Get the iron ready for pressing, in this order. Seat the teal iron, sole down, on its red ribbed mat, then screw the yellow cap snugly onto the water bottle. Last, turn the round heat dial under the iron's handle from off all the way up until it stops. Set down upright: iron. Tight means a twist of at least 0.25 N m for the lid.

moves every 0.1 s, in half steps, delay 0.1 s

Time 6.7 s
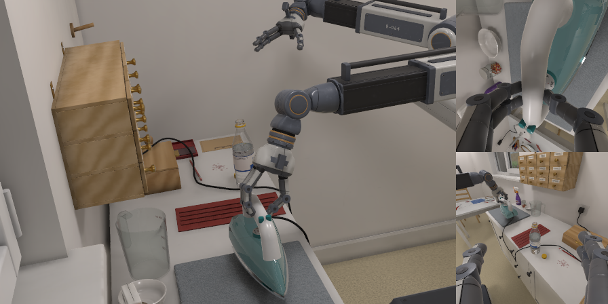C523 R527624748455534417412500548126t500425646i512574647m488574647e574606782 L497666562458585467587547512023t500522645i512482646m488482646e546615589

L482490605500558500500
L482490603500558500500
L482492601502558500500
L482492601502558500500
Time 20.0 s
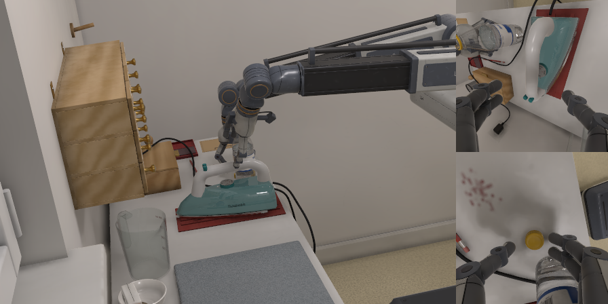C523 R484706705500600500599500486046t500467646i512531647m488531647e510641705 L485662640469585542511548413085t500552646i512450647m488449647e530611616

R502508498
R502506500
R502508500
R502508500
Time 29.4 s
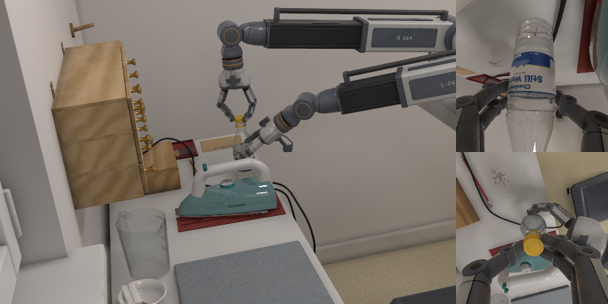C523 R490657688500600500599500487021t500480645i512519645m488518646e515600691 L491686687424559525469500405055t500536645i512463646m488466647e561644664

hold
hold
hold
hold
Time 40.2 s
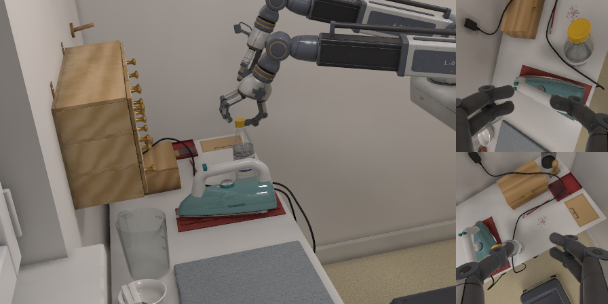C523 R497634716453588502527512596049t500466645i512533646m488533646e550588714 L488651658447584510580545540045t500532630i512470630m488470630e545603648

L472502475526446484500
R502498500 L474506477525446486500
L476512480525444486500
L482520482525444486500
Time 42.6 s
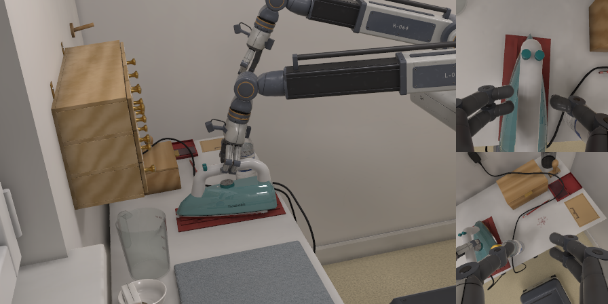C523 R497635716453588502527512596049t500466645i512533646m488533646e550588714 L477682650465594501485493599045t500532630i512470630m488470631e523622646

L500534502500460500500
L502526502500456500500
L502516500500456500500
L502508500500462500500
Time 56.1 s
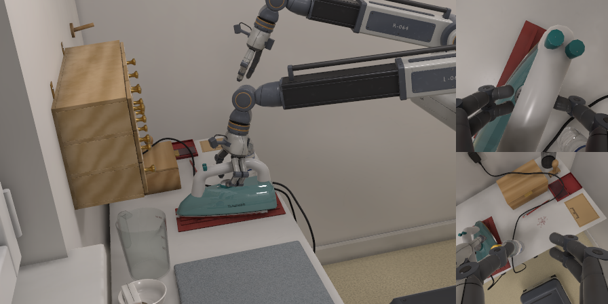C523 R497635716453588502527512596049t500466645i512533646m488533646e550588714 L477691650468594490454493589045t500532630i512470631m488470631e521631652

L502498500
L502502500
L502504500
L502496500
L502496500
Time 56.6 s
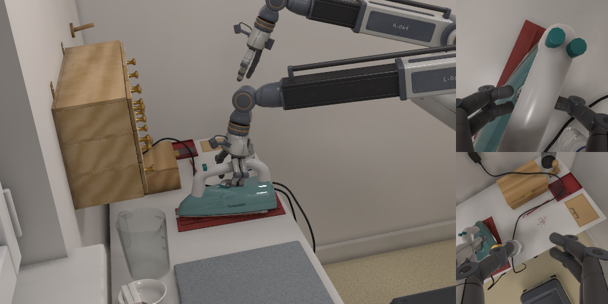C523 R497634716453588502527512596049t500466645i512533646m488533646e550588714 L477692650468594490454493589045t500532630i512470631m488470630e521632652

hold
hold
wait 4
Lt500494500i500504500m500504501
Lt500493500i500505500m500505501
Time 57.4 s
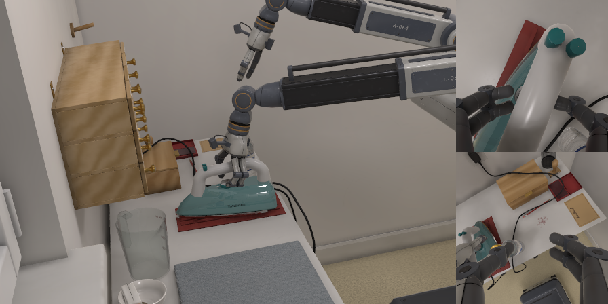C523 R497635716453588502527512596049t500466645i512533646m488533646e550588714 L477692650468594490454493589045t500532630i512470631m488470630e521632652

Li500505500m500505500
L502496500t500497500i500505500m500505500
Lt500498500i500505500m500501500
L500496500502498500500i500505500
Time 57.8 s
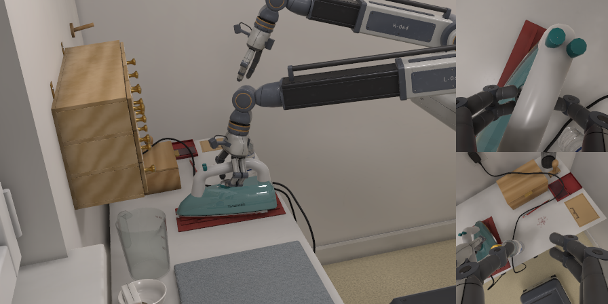C523 R497634716453588502527512596049t500466645i512533646m488533646e550588714 L477692650468594490454493589034t500525630i512475631m488474631e521631652

Lt500498500i500505500
L502498500500500500500t500497500i500505500
Lt500497500i500505500
Lt500497500i500505500
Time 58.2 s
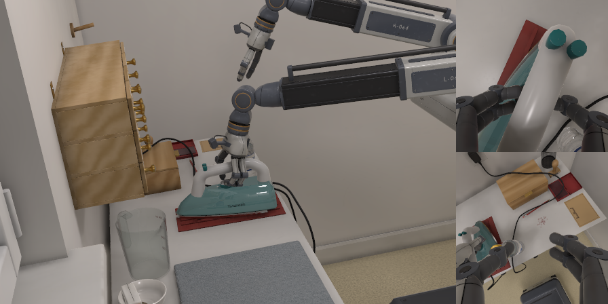C523 R497634716453588502527512596049t500466645i512533646m488533646e550588714 L477692650468594491453493588029t500523630i512481631m488473631e521631651

Lt500497500i500505500
Lt500502500i500505500
Lt500502499i500505500
Li500505500
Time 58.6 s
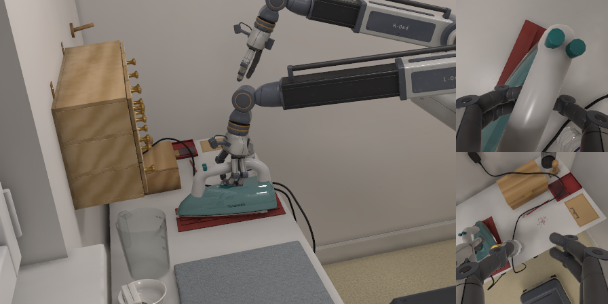C523 R497634716453588502527512596049t500466645i512533646m488533646e550588714 L477692650468594491454493588024t500521630i512487631m488473631e521631652

Li500505500
Li500505500
Lt500498499i500501499m500502499
Lt500495498i500502498m500504498
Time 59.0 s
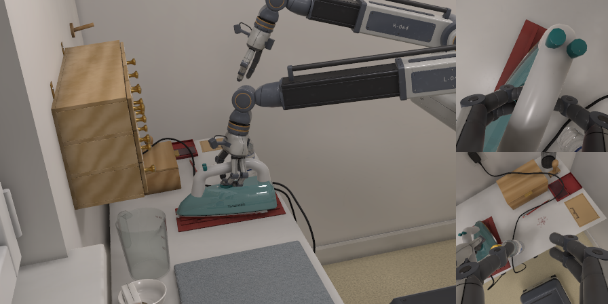C523 R497634716453588502527512596049t500466645i512533646m488533646e550588714 L477692650468594491454493588023t500523629i512493631m488473631e521631652

Lt500492497i500503497m500506497
Lt500493497i500504497m500507497
Lt500495498i500504498m500508498
Lt500497499i500503499m500508498
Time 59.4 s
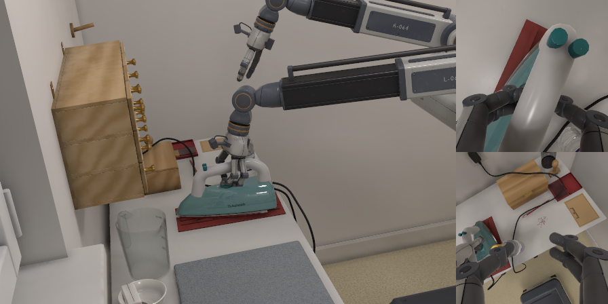C523 R497634716453588502527512596049t500466645i512533646m488533646e550588714 L477692650468594491454493588013t500516626i512496628m488475630e521632651

Lt500497500i500503500m500508498
Lm500509498
Lt500498500i500502500
Lt500498500i500503500m500510498
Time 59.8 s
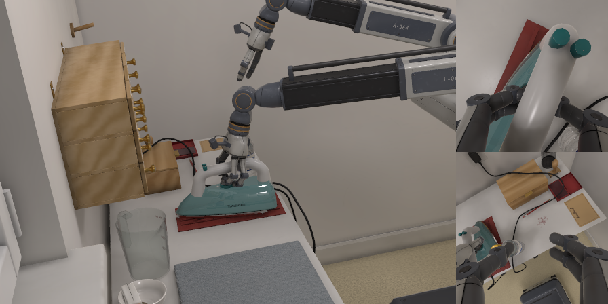C523 R497634716453588502527512596049t500466645i512533646m488533646e550588714 L477692650468594491454493588007t500512626i512499627m488476630e521632651

L500496504t500497500m500510497
Li500503500
Lt500497499i500503499m500510496
Lt500499500i500502499m500509497
Lt500503502i500499501m500506499
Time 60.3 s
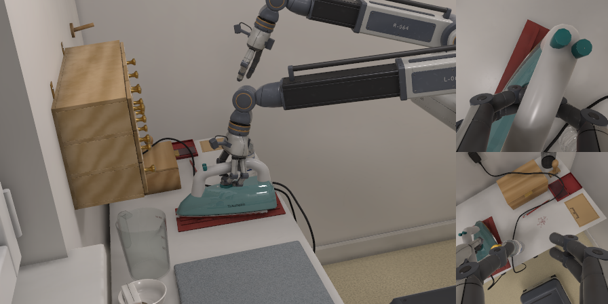C523 R497634716453588502527512596049t500466645i512533646m488533646e550588714 L477692650469594491454493588003t500510626i512501628m488477631e521631651

hold
Li500499501
Lt500499499i500501499m500508497
Lt500495498i500503498m500511496
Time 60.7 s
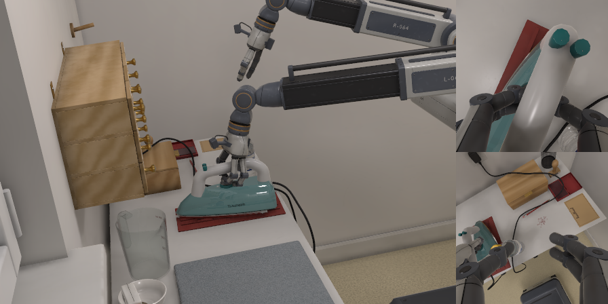C523 R497634716453588502527512596049t500466645i512533646m488533646e550588714 L477692650468594491454493588007t500512628i512500629m488476632e521631651

Li500504498
Lt500496498m500511496
Lt500501500i500501500m500508497
Lt500503502i500499501m500506499
Lt500503502
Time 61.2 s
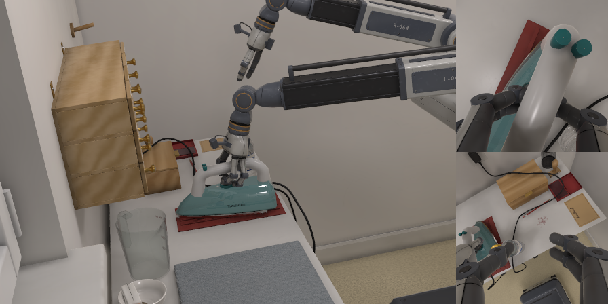C523 R497634716453588502527512596049t500466645i512533646m488533646e550588714 L478692650469594491453493588004t500510627i512502629m488477631e521631651

Lm500506498
Lt500498499i500501499m500509497
Lt500495497i500504498m500511496
hold
Lt500496498i500504498m500512496
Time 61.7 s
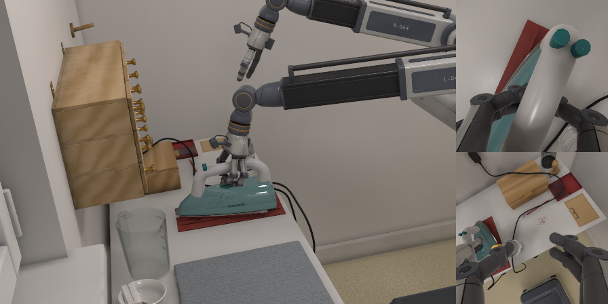C523 R497634716453588502527512596049t500466645i512533646m488533646e550588714 L478692650469594490453493588004t500510628i512501629m488477632e521631651

Lt500500501i500501499m500509497
Lt500503502i500499501m500506498
L497498506
hold
Lt500499499i500501499m500508497
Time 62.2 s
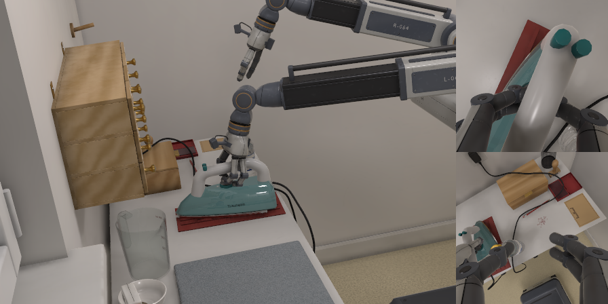C523 R497634716453588502527512596049t500466645i512533646m488533646e550588714 L478692650469594490453493588005t500511629i512501630m488477632e521631651

Lt500496498i500503498m500510497
Lt500494497i500504497m500512496
hold
Lt500501500i500501499m500509497
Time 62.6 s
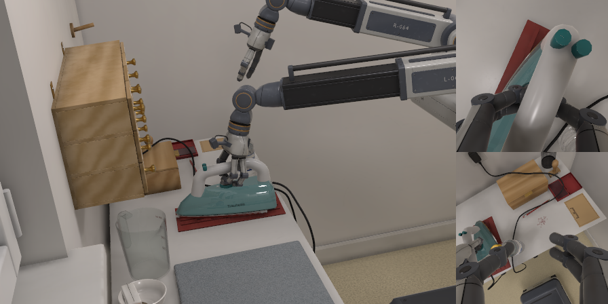C523 R497634716453588502527512596049t500466645i512533646m488533646e550588714 L478692650469594490453493588002t500509627i512502629m488478632e521631651

Lt500503501i500499500m500506498
L502498500500500500500
Li500500501
hold
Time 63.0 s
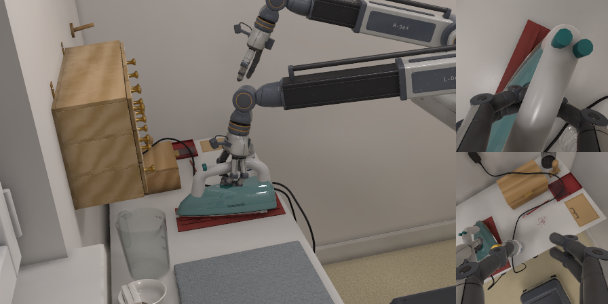C523 R497634716453588502527512596049t500466645i512533646m488533646e550588714 L478692649469594490453494588004t500511628i512501629m488479632e521631651

hold
L502496500
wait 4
Lt500503501i500496501m500503499
Lt500510502i500485502m500497499
Lt500517502i500475501m500491499
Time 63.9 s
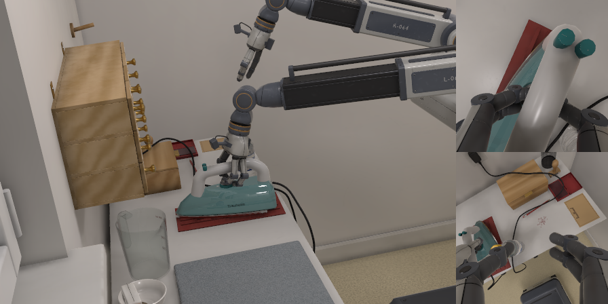C523 R497634716453588502527512596049t500466645i512533646m488533646e550588714 L478692649469594490453494588004t500512628i512501630m488480631e522631651

Lt500517501i500473500m500490500
Li500481499m500493500
L502498498
L500498502494504501500
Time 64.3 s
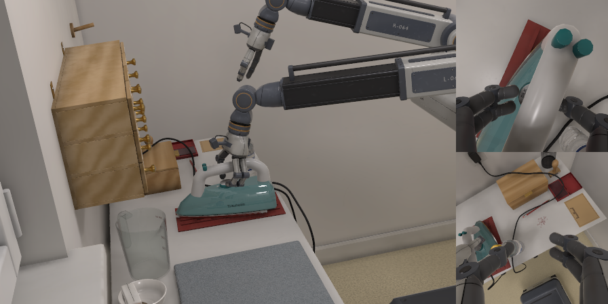C523 R497635716453588502527512596049t500466645i512533646m488533646e550588714 L478692649469594490453493588040t500530630i512473631m488471631e522631651

L497498508486512503500
L497498510482518502500
L497500508480518502500
L500500504484512502500
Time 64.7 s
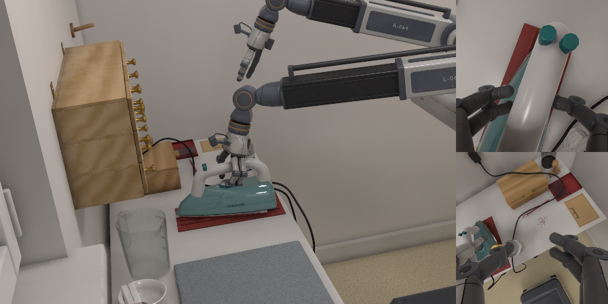C523 R497635716453588502527512596049t500466645i512533646m488533646e550588714 L477692650467593485461501592045t500532630i512470631m488470631e522632655

hold
hold
Lt500501500i500501500m500501500
Lt500493500i500509500m500509500
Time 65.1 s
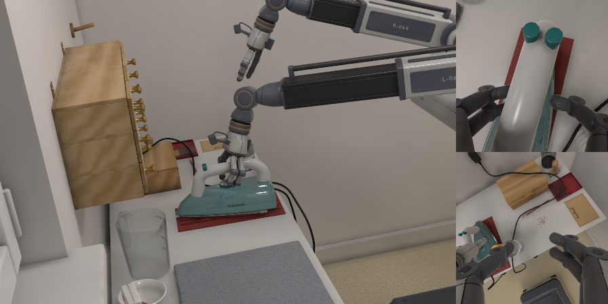C523 R497635716453588502527512596049t500466645i512533646m488533646e550588714 L476692651465591480466507594045t500532630i512470631m488470631e522633658

Lt500490500i500512500m500512500
Lt500488500m500504500
Lt500501498i500498499m500501498
Lt500501498i500497499m500503497
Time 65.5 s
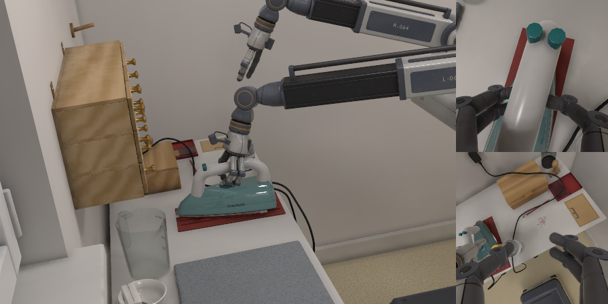C523 R497634716453588502527512596049t500466645i512533646m488533646e550588714 L477692651465591480465507594029t500523630i512480631m488473632e522633657

Lt500498497i500499498m500506497
Li500502498
Lt500494498i500505498m500510497
hold
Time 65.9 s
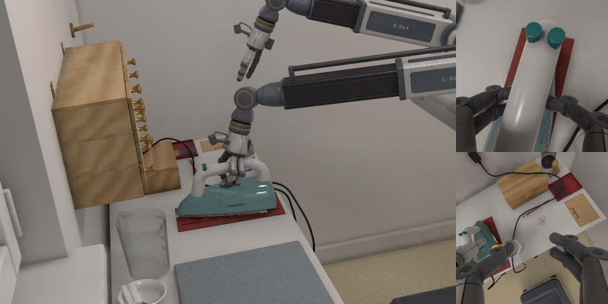C523 R497634716453588502527512596049t500466645i512533646m488533646e550588714 L477692651465592480465507594030t500523628i512478629m488473631e522633657

Li500503500
L500498502500502500500t500495498i500502500
L498498502500510498500m500511496
L498498502500526500500t500495498
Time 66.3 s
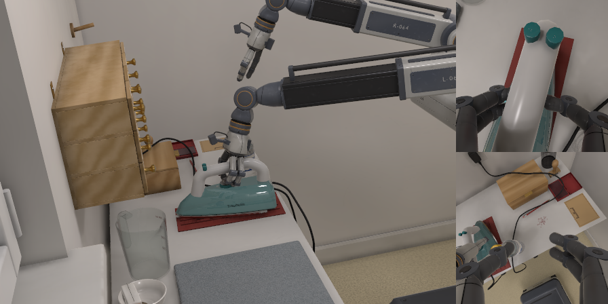C523 R497634716453588502527512596049t500466645i512533646m488533646e550588714 L477692651465592480467507594027t500522628i512482628m488473631e522633657

L498498502500540500500m500512496
L500498500500550500500
L498498500500554502500t500496499
L498498500502554502500
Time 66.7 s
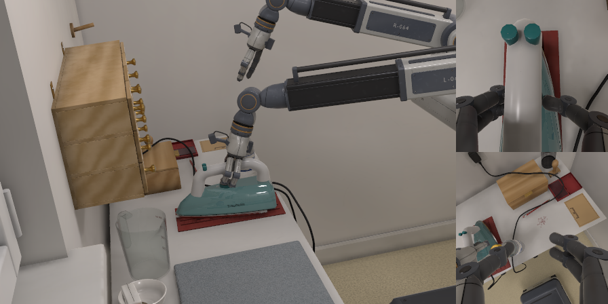C523 R497634716453588502527512596049t500466645i512533646m488533646e550588714 L477692651461592492497508600027t500521628i512483628m488472631e524633653

L498498500502554500500
L498498500500552500500
L498498500500546502500
L498498502500538502500
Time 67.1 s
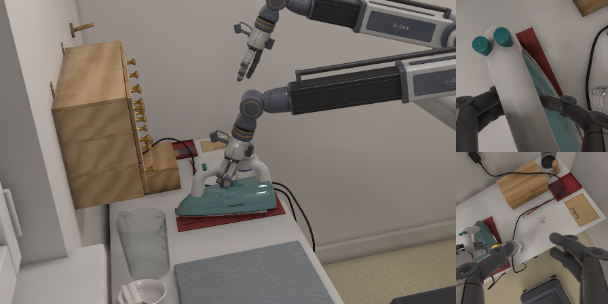C523 R497634716453588502527512596049t500466645i512533646m488533646e550588714 L477692651461592507535508593027t500522628i512483628m488473631e525633645

L498498502500524500500
L496498502500510500500
hold
hold
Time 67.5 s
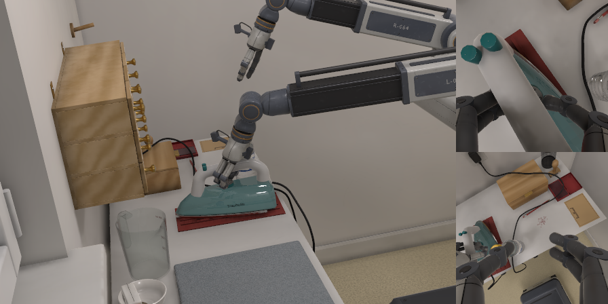C523 R497634716453588502527512596049t500466645i512533646m488533646e550588714 L477692651463592513548507587027t500522628i512483628m488473631e525633641

L496500500t500496498m500508497
Lt500499499m500503499
Lt500501500i500499500m500499500
L498498498500496500500t500502500i500497500m500497500
L500498498500480500500t500504500i500496500m500496500
L500498500500460500500t500506501i500494500m500495500
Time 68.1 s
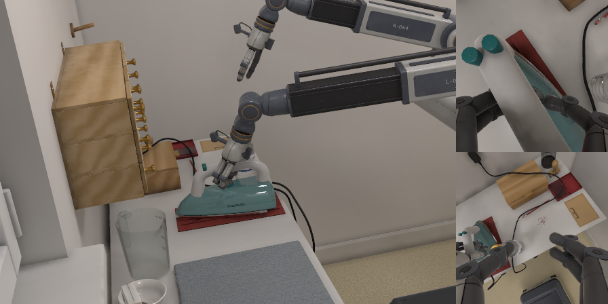C523 R497635716453588502527512596049t500466645i512533646m488533646e550588714 L476692651462592512545507589031t500524628i512481628m488471631e524633641

L502498500500448500500t500506501i500491502m500497500
L502498500500442500500m500500499
L502498500500440500500i500494502
L500496500500440500500m500502500
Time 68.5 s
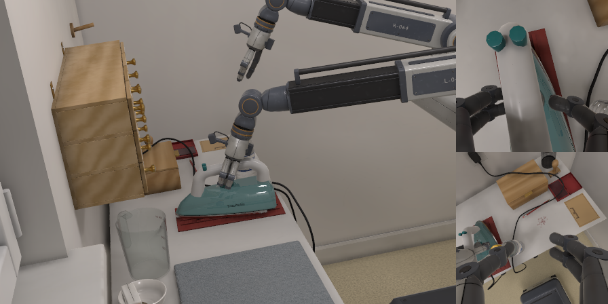C523 R497634716453588502527512596049t500466645i512533646m488533646e550588714 L476692651461592497507507599042t500530629i512472630m488469631e525633648

L500496502498440500500m500501500
L504496500498446500500t500494500i500504500m500504500
L506496501500466502500t500489500i500511500m500512500
Lt500499500i500501500m500501500
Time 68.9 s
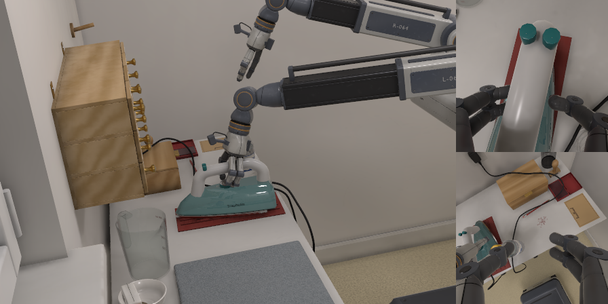C523 R497635716453588502527512596049t500466645i512533646m488533646e550588714 L476692651465592481467507594038t500527629i512473630m488471631e522633657

Lt500500499i500500499m500501499
L500498500500504500500
L498498500500516498500t500497499i500502499m500503499
L500498500500532498500
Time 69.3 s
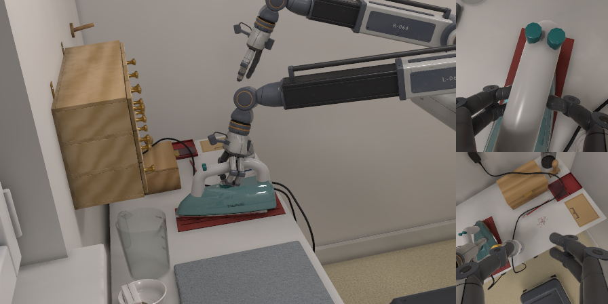C523 R497635716453588502527512596049t500466645i512533646m488533646e550588714 L476692650465592481467507594034t500525628i512475630m488473630e522633657

L502496500500544500500
L502496500500552502500t500498500i500502500m500504499
L502498500500554502500t500497500
L502498498500554500500t500497499i500502500m500505499
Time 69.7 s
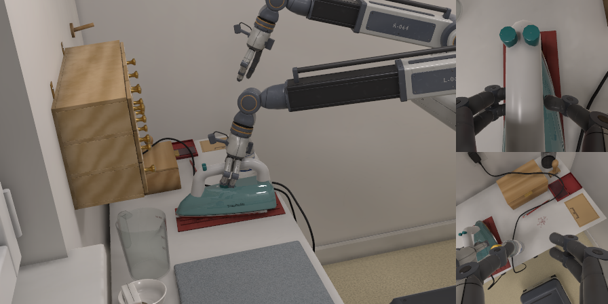C523 R497634716453588502527512596049t500466645i512533646m488533646e550588714 L476692651461592493501508600031t500523628i512477629m488473631e525633652

L502498498502552500500t500496499i500502500m500506498
L500498498502550500500t500495498i500502499m500507498
L500498498500542500500i500502499m500508498
L500498498500532502500m500506498
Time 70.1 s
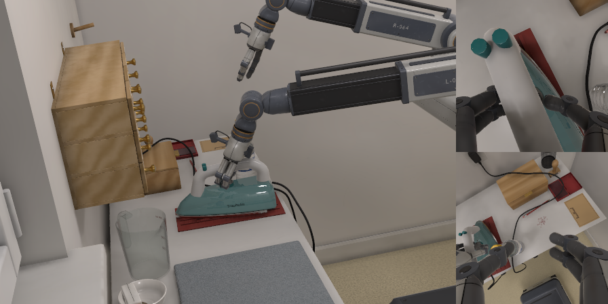C523 R497634716453588502527512596049t500466645i512533646m488533646e550588714 L477692651461592509538507592030t500523629i512479629m488473631e525633643

L500498498500518500500t500499499i500500501m500502499
Lt500501500i500498501m500499500
Lt500502500i500496501m500497500
L500498500500496500500t500504500i500495500m500496500
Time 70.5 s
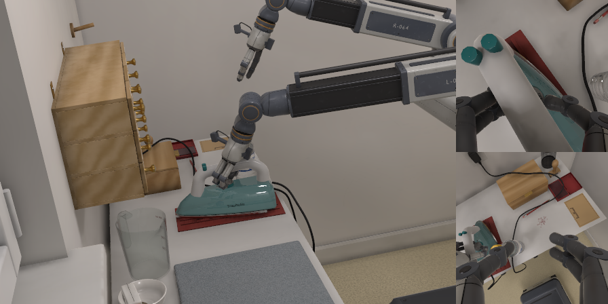C523 R497634716453588502527512596049t500466645i512533646m488533646e550588714 L477692651462592513549507587031t500524629i512479629m488473630e524633640

L500498500500478500500t500505500i500495500m500495500
L502498500500458500500t500505500i500494500m500499500
L502498500500448500500i500495501
L502496502500444500500t500502501
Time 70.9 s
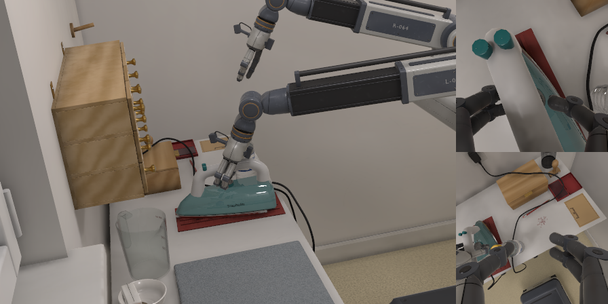C523 R497634716453588502527512596049t500466645i512533646m488533646e550588714 L476693651461592505529507595041t500529629i512473629m488469631e525633643

L502496502498440500500
L500496500498440500500
L500496500500440500500
L504496500500444500500t500495500i500504500m500504500
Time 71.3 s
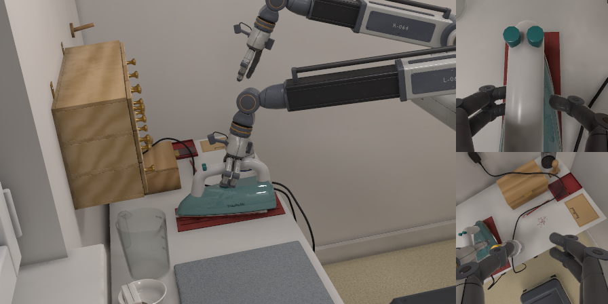C523 R497634716453588502527512596049t500466645i512533646m488533646e550588714 L476692650462592487485507599043t500531630i512470630m488470631e524633652

L506496501500466502500t500489500i500512500m500512500
Lt500497499i500501500m500501500
Lt500499499i500499499m500500499
Li500497499m500500498
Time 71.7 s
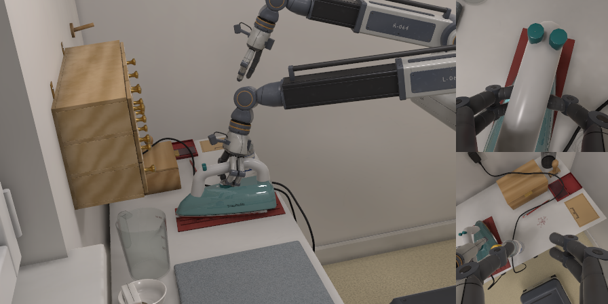C523 R497634716453588502527512596049t500466645i512533646m488533646e550588714 L477692650465591480465507593033t500525629i512476630m488474631e522633657

L502498500t500497499i500502499m500503499
Lt500497499
Lt500497499i500503500m500504499
Lt500496499i500503500
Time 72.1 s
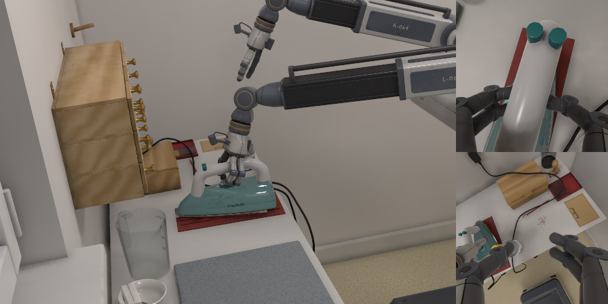C523 R497634716453588502527512596049t500466645i512533646m488533646e550588714 L477692650465591480465507593031t500524628i512476629m488474630e522633657

Lm500505499
Lt500495498i500502499m500506498
L498498500500508500500t500494498i500502499m500507498
L498498500500524498500i500503500m500508498
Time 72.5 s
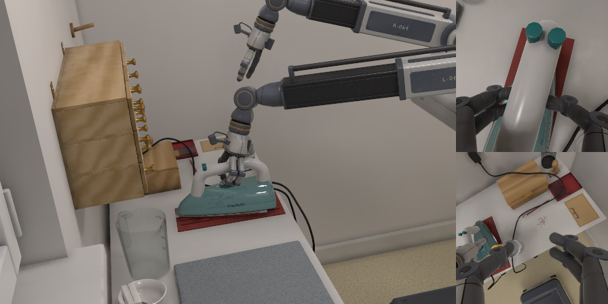C523 R497634716453588502527512596049t500466645i512533646m488533646e550588714 L476692651465592480466507594030t500523629i512479629m488473630e522633657

L498498498500538500500t500494498i500503500
L498498498500548502500m500510497
L500498498500554502500t500494498
L498498498500556500500m500511497
